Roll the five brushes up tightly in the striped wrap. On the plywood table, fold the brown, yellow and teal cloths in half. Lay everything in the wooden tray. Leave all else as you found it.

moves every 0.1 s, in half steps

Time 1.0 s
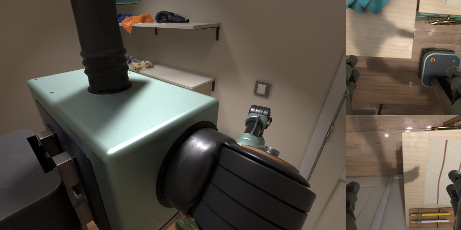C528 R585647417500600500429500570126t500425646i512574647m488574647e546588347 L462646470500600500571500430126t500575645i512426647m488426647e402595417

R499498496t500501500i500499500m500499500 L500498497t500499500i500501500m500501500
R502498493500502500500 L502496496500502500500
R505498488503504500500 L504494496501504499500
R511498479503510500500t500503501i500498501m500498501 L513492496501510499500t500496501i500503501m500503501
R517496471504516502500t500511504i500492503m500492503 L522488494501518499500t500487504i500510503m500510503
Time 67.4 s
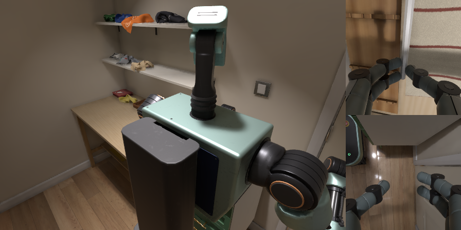C528 R637673391495594532569479570040t500471645i512528646m488528646e598651314 L582681500512599512430517431004t500511645i512490647m488490646e520642439

L429494480494500508500
L429498480494502505500
L429500480494502505500
L430502482493500507500
L430504482493500507500
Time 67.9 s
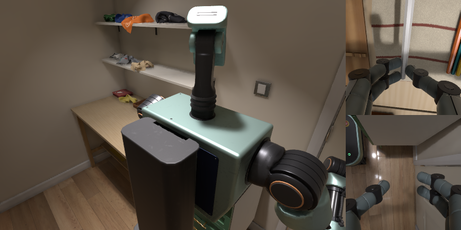C528 R637673391495594532569479570040t500471645i512528646m488528646e598651314 L561681494506600505429508430004t500511645i512490647m488490646e507649437

L429508480493500507500
L430510479494500508500
L432512478494502508500
L433516476494502505500
L438522475
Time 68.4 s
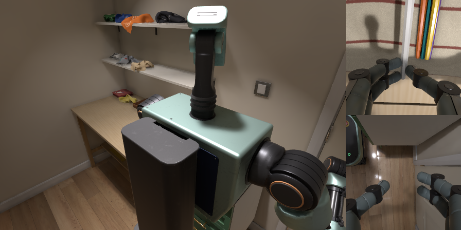C528 R637673391495594532569479570040t500471645i512528646m488528646e598651314 L543685488501600500428501431004t500511645i512490647m488490646e491653436

L452526479499500501500
L468528483499500501500
L482522489
L492514494
L496506496
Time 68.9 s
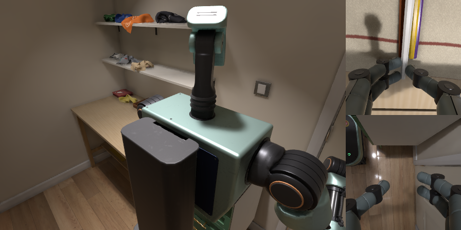C528 R637673391495594532569479570040t500471645i512528646m488528646e598651314 L537691485500600500428500431004t500511645i512490647m488490646e481655432

L499500499
hold
hold
hold
hold
L500498500
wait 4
L499500499500498500500
L499504499500496500500
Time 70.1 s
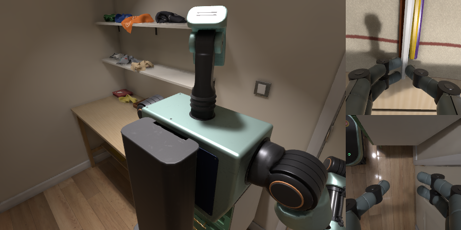C528 R637673391495594532569479570040t500471645i512528646m488528646e598651314 L537691485500600500428500431004t500511645i512490647m488490646e481655432

L499508499500496500500
L497512500
L497512500500498500500
L499510499
L499506499
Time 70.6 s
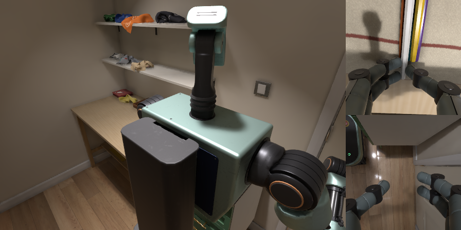C528 R637673391495594532569479570040t500471645i512528646m488528646e598651314 L537694485500600500430499429004t500511645i512490647m488490646e481655432

L499502499
hold
hold
Lt500494498i500505498m500505498
Lt500499500i500501500m500501500
Lt500501500i500498500m500498500
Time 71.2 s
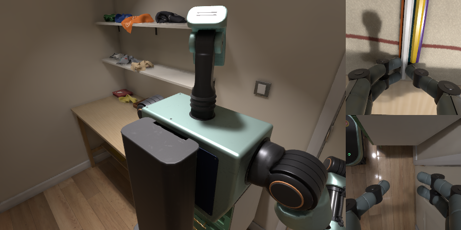C528 R637673391495594532569479570040t500471645i512528646m488528646e598651314 L537695485500600500430499429005t500512646i512489647m488490646e481655431

Lt500502500i500497500m500497500
Lt500503499i500497499m500496499
Li500498500m500497500
Li500498500
Lt500501500
hold
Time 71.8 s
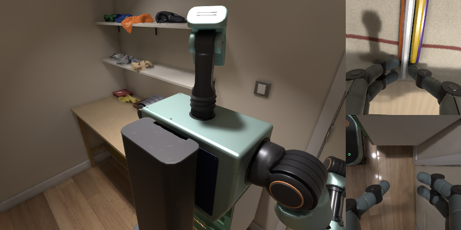C528 R637673391495594532569479570040t500471645i512528646m488528646e598651314 L537695485500600500430499429013t500515645i512485647m488485646e481655431

hold
R499494499 L499494499
R499484499e500486503 L499484499e500486500
R499470499e500472503 L499470499e500470500
R499458499e500462503 L499458499e501460501
R499448499e504458504 L499448499e501458504
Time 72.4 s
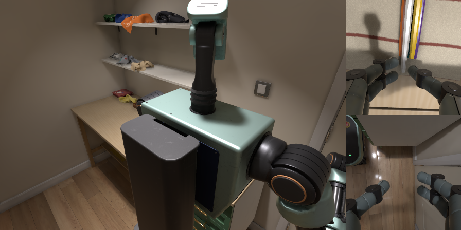C528 R637667391495594532569479570040t500471645i512528646m488528646e598646314 L537689485500600499430499429013t500515645i512485647m488485646e481650431

R499446499e505456503 L500448500e501456504
R499456499e500460503 L499458499e501458501
R499458499e500458503 L499456499e501458501
R499460499e499460501 L499458499e500458500
R499458499e499460501 L499458499e501458501
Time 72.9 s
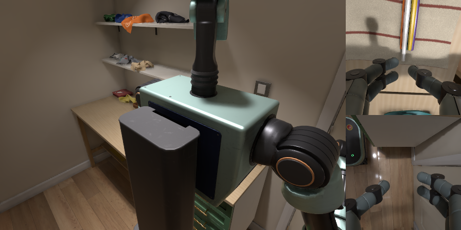C528 R637655391495594532569479570040t500471645i512528646m488528646e599634314 L537677485500600500430500429013t500515645i512485647m488485646e481638432

R499456499e500458503 L497458500e500458500
R499458499e500460503 L499458499e500458500
R499458499e499460501 L499458499e500458500
R499466499e496462501 L499466499e501460499
R499478499e493470501 L499478499e500468497
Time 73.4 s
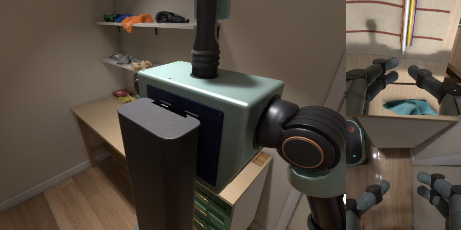C528 R637644392495594532569479570040t500471645i512528646m488528646e598623314 L537666485500600500430499429013t500515645i512485647m488485646e481627432

hold
L499498499
R497498500
hold
hold
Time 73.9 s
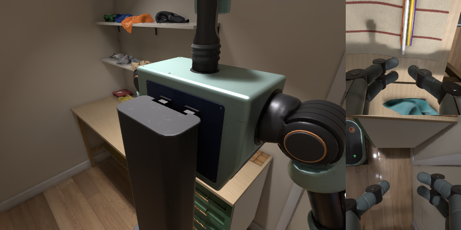C528 R637643392495594532569479570040t500471645i512528646m488528646e598621314 L537665485500600499430499429013t500515645i512485647m488485646e481625431

B500502500
B500511499
B500525499
B500539498
B500550498
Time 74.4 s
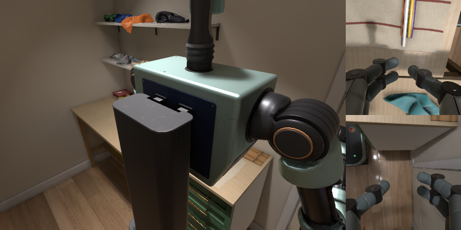C528 R632644397495594533569479569040t500471645i512528646m488528646e590622321 L532665490499600500430500429013t500515645i512485647m488485646e474625438

B500557498
B500559497
B500558497
B500552497
B500543498
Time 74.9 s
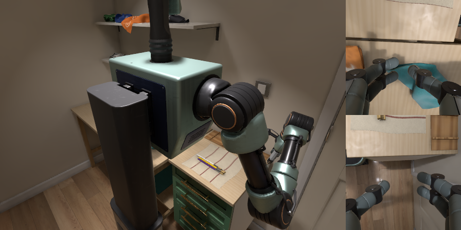C528 R610643417496595532569479569040t500471645i512528646m488528646e568621341 L511665511500600499429499430013t500515645i512485647m488485646e453625460

B500532499
B501516499
hold
hold
hold
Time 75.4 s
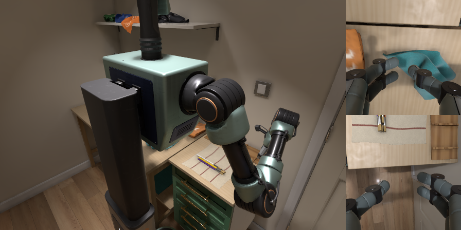C528 R603643424496595532570479569040t500471645i512528646m488528646e563621347 L505665519500600499429499430013t500515645i512485647m488485646e448625466

hold
hold
hold
hold
hold
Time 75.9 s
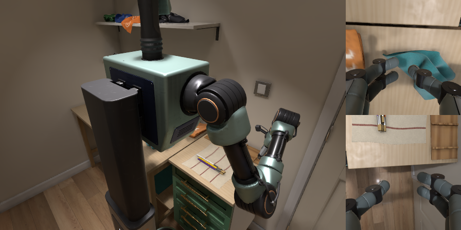C528 R603643425496595532570479569040t500471645i512528646m488528646e562621347 L504665519500600499429499430013t500515645i512485647m488485646e448625467

hold
R493504498 L502498490t500501500i500499500m500499500
R484510503t500501500 L502500482499500496500t500503500i500498500m500497500
R470522508500500503500t500504499i500497499m500497499 L506502465496500493500
R458532508500500506500t500502500i500498500m500498500 L510504451498500491500t500504500i500496500m500496500
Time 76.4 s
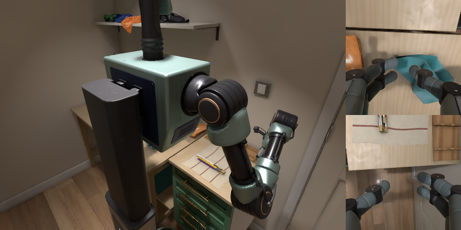C528 R600646425495594533570480569039t500472645i512528646m488528646e558623349 L506665515502600498429500430017t500518645i512484647m488483646e447626464

R449542508500500506500t500505499i500496500m500496500 L516508440496502490500
R446548511500500506500t500500501i500499501m500499501 L518514433495502488500t500504500i500496500m500497500
R443552511501500507500t500504500i500497500m500497500 L518518433495502488500
R444554510500500506500t500499500i500500501m500500501 L515520436495502488500i500497500m500498500
R446554508500500506500i500499500m500499500 L515522439494502487500m500498500
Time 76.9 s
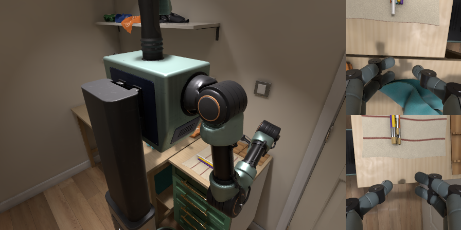C528 R586659428490594532571484569031t500476645i512524647m488524647e540628354 L511670498512599494428505431026t500522645i512479647m488480647e447628447

R443554508500500506500t500499500 L515526439494500487500i500499500
R444554507500500506500 L515526441494500490500
R445558504500500506500t500499501 L515530444494500490500
R448558501501500504500t500503499i500496499m500496499 L514534447494502490500
R449556503501500504500t500502500i500498500m500498500 L513538448495502491500
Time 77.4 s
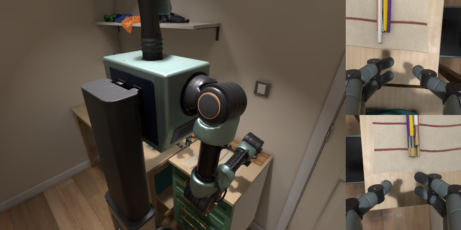C528 R571675430484593532572488569032t500474646i512524647m488524647e523628356 L515678483522597488428508431027t500522645i512478647m488478647e447628432

R448558501501500504500t500505499i500496499m500496499 L511546450495500491500
R452558500501500504500t500501500i500499500m500499500 L510548454495500491500
R456552499501500504500t500503499i500497499m500497499 L508546461495502491500
R463544498t500499501i500501501m500501501 L506540468496500493500
R473532497501500501500 L506530476496500496500
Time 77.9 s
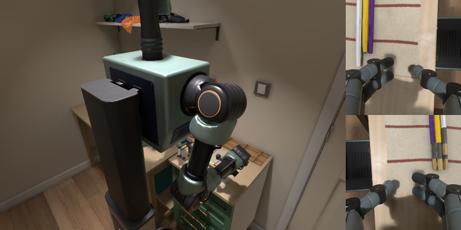C528 R559690430481592533572491569025t500478645i512520646m488520646e512626357 L518690471529594484428511431027t500522645i512478647m488478647e446626424

R482520498 L504518486
L500508494
hold
L499498499
R499498499
R499500499
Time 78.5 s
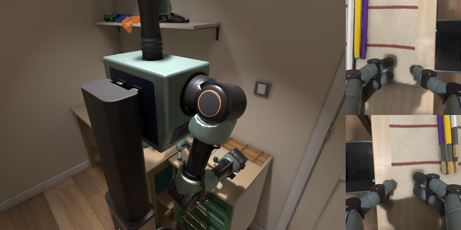C528 R556693430480592533572491569028t500477646i512522647m488522647e511626357 L519693469530594483428510431027t500522645i512478647m488478647e447626423

R499506499 L500504500
R500512500 L500512500
R500514500 L500514500
R500512500 L499514499
R500506500 L499508499
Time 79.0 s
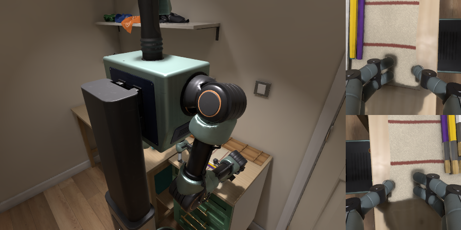C528 R557696430480592533572491569028t500477646i512522647m488522647e512626357 L519696469530594483428510431027t500522645i512478647m488478647e447626424

hold
hold
R499504499 L500502500t500501501
R499506499 L500504500
hold
hold
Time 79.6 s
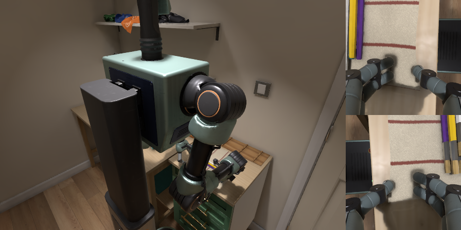C528 R556696430480592534572490569028t500477646i512522647m488522647e512626357 L519696469530594482428510431026t500522645i512478647m488478647e447626424

R500508500m500499500 L500508500t500502501
R499510499
Rm500499500
Rm500499500 L500510500t500503501
Rm500499499
hold
Lt500503502
R500506500496498504500t500499500 L500508500497500503500
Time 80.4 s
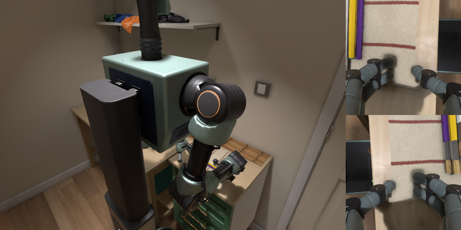C528 R556697430480592533572491569027t500478645i512522647m488522646e512626357 L519696469530594482428510431027t500522645i512478647m488478647e447626425

R501506501493500507500 L500506500493500507500t500504502
R501504501494500505500
Rm500501501 L499506499
Rm500502502
Rm500503502
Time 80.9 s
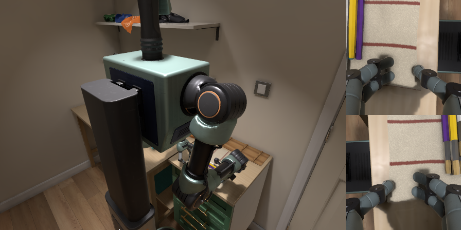C528 R557697431477593530572495569027t500477645i512522647m488520645e514626359 L519696470527594479428506431027t500523646i512478647m488480646e448627427

Rt500502500i500498499m500501502 Lt500500501i500501500
R499506499503500497500t500505499i500495499m500499501 L499506499504500496500t500494498i500505499m500502500
R499506499507500493500t500512497i500490497m500494499 L499506499507500493500t500488496i500509497m500507498
R499504499506500495500t500519493i500484495m500488497 L501506501507500493500t500479492i500515495m500514496
R500504500503500497500t500519492i500484494m500486495 L503504503t500475488i500519492m500519493
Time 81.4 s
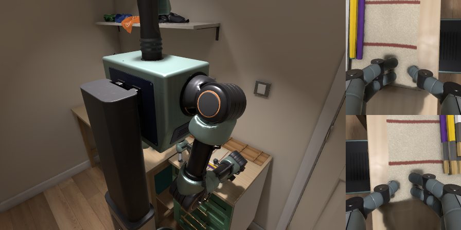C528 R557697431481592534572489569009t500488642i512513644m488516645e513626357 L520697470531594483428511431010t500512642i512486644m488484644e447626425

R501504501501500499500t500515493i500486495m500485495 L501502501503500497500t500482491i500515494m500516494
R501500501501500499500t500489506i500508504m500506504 L501500501t500492497i500509497m500509497
Rm500511506 Lt500516508i500489505m500490505
Rm500514506 L500498500501500499500t500516508i500489505
Rm500513505 Lm500490505
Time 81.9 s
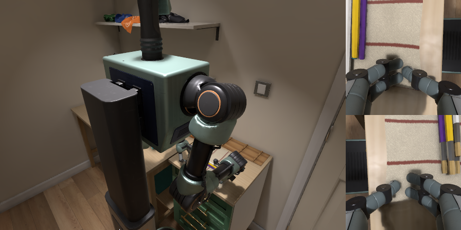C528 R557697431482592535571488569009t500486644i512514646m488511645e512626357 L520697470532593484428513431004t500510643i512489645m488491643e446626424

Rt500496501m500512504 Lm500491504
Lt500505502m500493503
R499504499500500506500t500497501m500510504 L499502499496500501500t500505502m500493503
R497502497497500511500t500497501 L496502496490500501500t500505502m500493502
R495502494494500511500 L495502494490500504500t500505502m500493502
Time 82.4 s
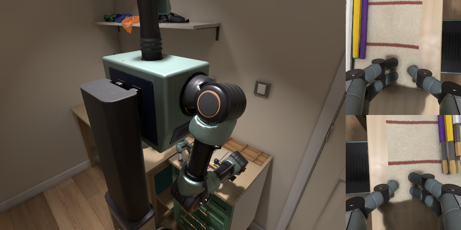C528 R557696431480591535572490569016t500483645i512515646m488517647e514626357 L520696470532593483428512431014t500516645i512484646m488485646e446626426

R492504494494500508500t500501500 L492502494491500505500
R488506492495500507500m500505502 L491504490494500505500
R486506491m500503501 L489504488t500500499m500499501
R485506489m500500501 L487504485t500498499m500501501
R484508488m500497500 L485506486m500504500
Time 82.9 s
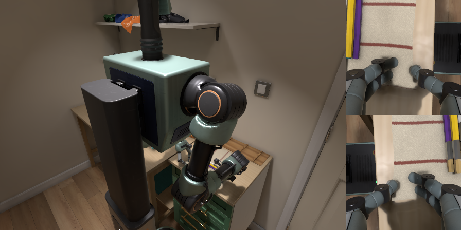C528 R556696429476592532572495569020t500483646i512515646m488525649e514626356 L518696468530593479428507431021t500519646i512484646m488477648e445626425

Rm500493499 Lm500506499
Rm500490498 Lt500499500m500509499
Rm500487498 Lm500510498
Rm500486497 Lm500511498
Rm500487497 L495506494m500511498
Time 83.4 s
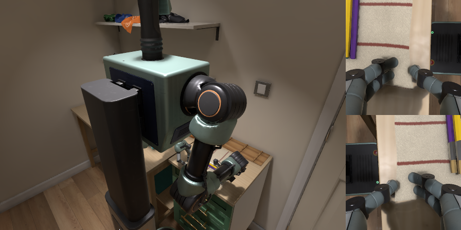C528 R555696429476591533572494569018t500483646i512515646m488523648e513626356 L517696468530593479428508431019t500517646i512484646m488479648e445626425

R492506494m500488497 L495504494m500510498
R492502494m500491498 L495502494m500508498
R493500493 L492502494
R495500494m500498500 L492500494m500503499
Lm500501500
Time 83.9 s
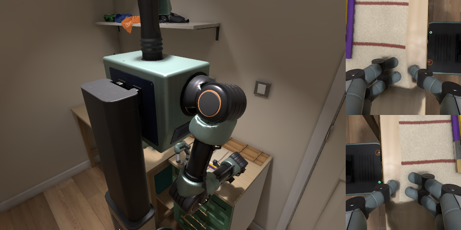C528 R554696427475591532572496569012t500483646i512515646m488509645e512626355 L516696466529593478428506431013t500517646i512484646m488490645e444626424

Rm500502501 Lm500499500
Rm500503501 Lm500496501
Rm500504501 Lm500494501
Rm500505501 Lm500494501
R499498499t500499500i500502500m500507501 L499498499t500501500i500499500m500493501
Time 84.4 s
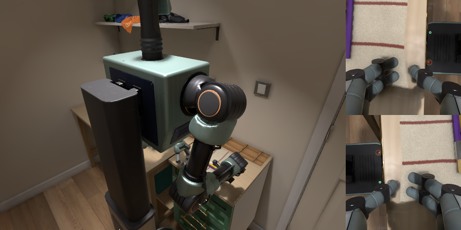C528 R553696427475591531572496569013t500483646i512515646m488512646e512626355 L516696466529593478428506431015t500517646i512484646m488486646e444626424

Rm500508502 Lm500494501
R496496498501500499500t500496500i500504500m500509501 L496496496500502497500t500503500i500496501m500495501
R493492495 L493492493i500497500m500498500
R491492492501500499500t500495500i500505500m500506500 L493492493500500497500t500505500i500495500m500496500
R491492492501500499500m500502500 L493492493499500496500i500496500m500497500
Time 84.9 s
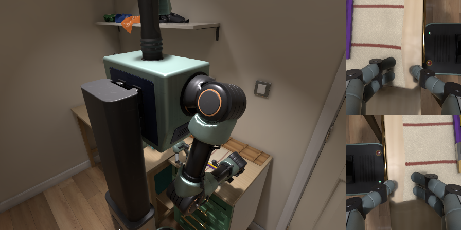C528 R552695426475591532572495569025t500479646i512520646m488522647e510625354 L515695465531592478428508431025t500521646i512480646m488479647e442625423

R492492494503500497500t500495500i500506500m500504500 L493494493t500506500i500494500m500495500
R493494495t500496500 L493494493500500497500t500504500
R493496495501500499500t500494500i500506500m500505500 L495496494502500496500t500505500i500494500m500495500
R496496496503500497500 L496496496502500496500t500504500m500496500
R496496496t500494500i500505500m500505500 L495496494502500496500t500505500i500494500m500494500
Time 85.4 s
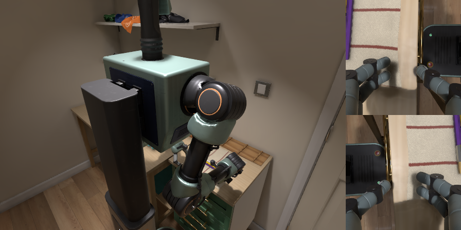C528 R551694425477591534572492569038t500472646i512527646m488527647e507624352 L514694464534591478428510431038t500528646i512473647m488473647e440625421

R495498494504500499500i500504500 L495498494t500504500i500496500
Rt500495500i500506500m500506500 L496500496500500497500t500506500i500494500m500494500
R497500497503500497500i500504500 L497500497500500494500t500504500i500496500
R497500497503500497500t500495500i500506500m500506500 L496500498t500506500i500494500m500494500
R495500497504500499500i500504500 L496500498502500496500i500496500m500496500
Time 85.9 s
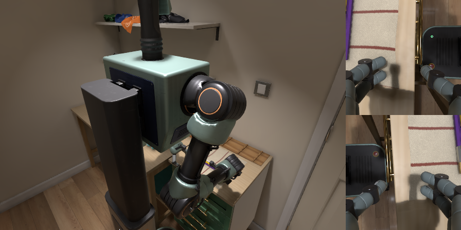C528 R550694424479590537572489569052t500465646i512534646m488534647e506624350 L513694463537590479428513431053t500535646i512466647m488466647e437624420

R496502496504498499500t500494500i500506500m500506500 L496502498503500495500t500506500i500494500m500494500
R497502497504498496500 L497502497503500495500i500496500m500496500
R497504497504500496500t500494500i500506500m500506500 L497504497503500495500t500505500i500494500m500494500
R497504497506500498500 L497504497503500495500i500496500
R497506497506500498500t500494500i500506500m500505500 L496506498503500495500t500505500i500494500m500494500
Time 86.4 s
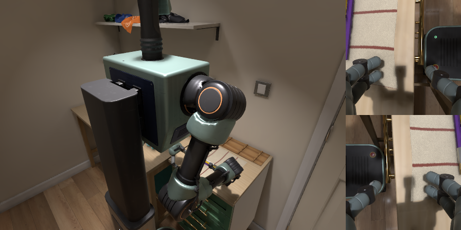C528 R549695424480589541571484569066t500458646i512541646m488541647e504623348 L512695463542589481429519432066t500542646i512459647m488459647e434623419

R497506497506500498500i500504500 L499506499503500495500i500496500
R499504499506500498500t500496500i500504500m500504500 L499506499502500496500t500504500i500496500m500496500
R501504499 L499504499503500497500
L499502499
hold
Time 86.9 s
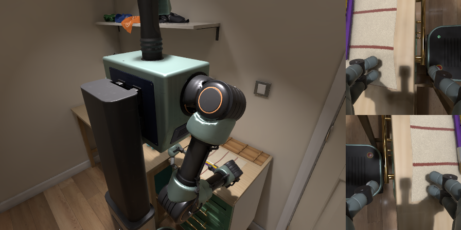C528 R549696424482588544571481568075t500454646i512545646m488545647e504622346 L512696462544588483430522432074t500546646i512455647m488455647e433623418

hold
hold
hold
R497500500
R499500501
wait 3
R499504499 L500504500
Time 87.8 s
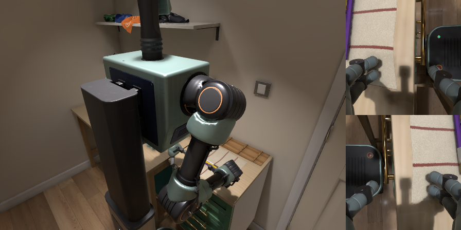C528 R549696424482588544571481568075t500453646i512545646m488545647e504622346 L512696462544588483430522432074t500546646i512455647m488455647e433623418

R499508499 L500508500
R500510500501500499500 L499510499
R501508501 L499508499
R500504500 L500504500
hold
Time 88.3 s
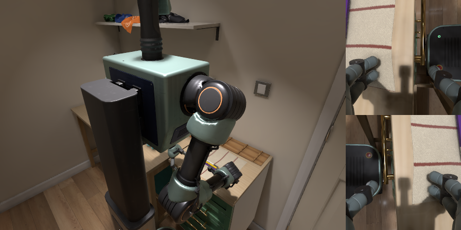C528 R549698424482588544571480568075t500453646i512545646m488545647e505623346 L512699462544588483430522432074t500546646i512455647m488455647e433623418

hold
hold
R497502497501500501500 L497500497499500499500
R495502494503500500500 L493502495500502497500
R492502491m500499500 L491502492502502496500
R491502490504500499500 L489502491502500496500
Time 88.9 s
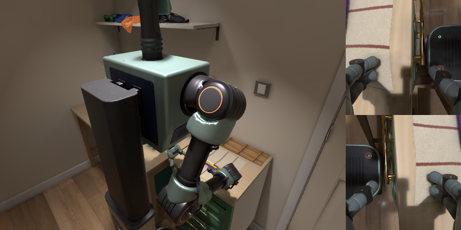C528 R548699423483587546571479568076t500453646i512545646m488548647e504622345 L511699462546587483430524433075t500546646i512455647m488453647e431622418

R489502488 L491502490502500496500m500502500
R491502490504498499500m500497500 L491500490502500496500
R492502491504498499500m500496500 L492500491502500496500m500503500
R493500493504500499500 L493500493502500496500
R496500496m500496500 L496500496500500497500
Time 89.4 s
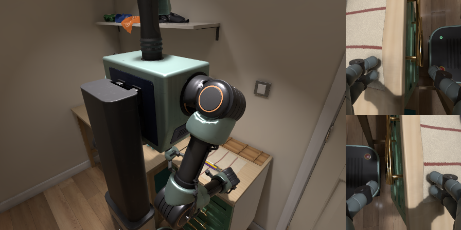C528 R546699421484585549570475567075t500453646i512545646m488546647e502620341 L509699459549586485431528434075t500546646i512455647m488454647e428620416

Rm500496500 Lm500501500
hold
L500500500
hold
R499500499
hold
L500502500
hold
Rm500498500
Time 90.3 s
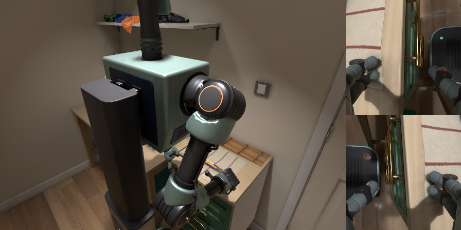C528 R546699420484585550570474567075t500453646i512545646m488545647e502620340 L508699459550585485431529434074t500546646i512455647m488455646e427620416

hold
Lm500499500
R503500503501500499500 L501500501501500499500
R505498506504500496500 L505498506503500495500
R509496510 L512496511
R513496515499500499500m500501500 L515496514501500501500
R513498515496500501500m500502500 L513498512500500506500
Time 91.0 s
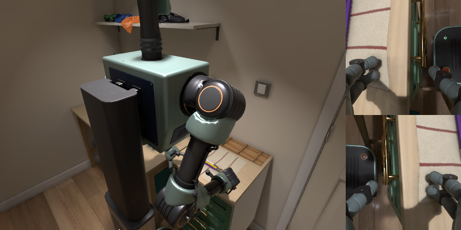C528 R548699422485585551569472567074t500453646i512545646m488544646e503621341 L510699461551585486431531434075t500546646i512455647m488454646e428621417

R509502510 L511502509
R507506505 L504506504499500501500
R501506501 L500508500
R499506499
Lm500501501
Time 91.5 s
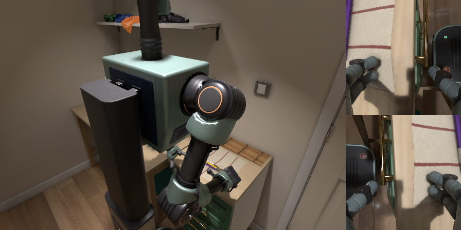C528 R549699424485585550569473567075t500453646i512545646m488546646e504622343 L512700462550585486431530434075t500546646i512455647m488453646e430622418

Lm500502501
hold
Lm500503501
R499504499m500498501 L499506499
R497504497 L496506496
